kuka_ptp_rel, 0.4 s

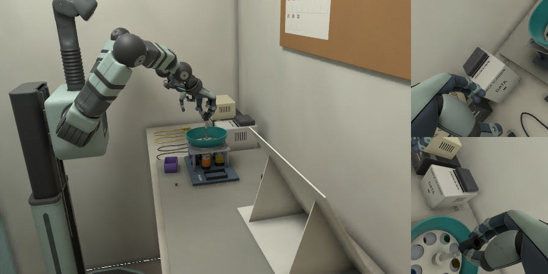R joints 143 17 57 106 45 -10 -20, 503 -23 226, 1 0 -100, 92 39 1, 11, tips 13 27 105, 21 52 106, 5 49 105, -9 36 47. L joints 152 38 46 126 57 0 -10, 469 190 196, 1 1 -100, -100 0 -1, 45, tips 12 -10 105, 20 -68 105, 6 -68 105, -9 -34 55. Torso joints 711. Base. Camera 288 -1310 620, 15 93 -35, 98 -18 -5

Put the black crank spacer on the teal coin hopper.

R: PTP_REL {A1 -1.56, A2 3.18, A3 0.84, A4 3.17, A5 -0.47, A6 3.87, A7 0.38}
R: GRIP(0.0)
L: GRIP(45.1)
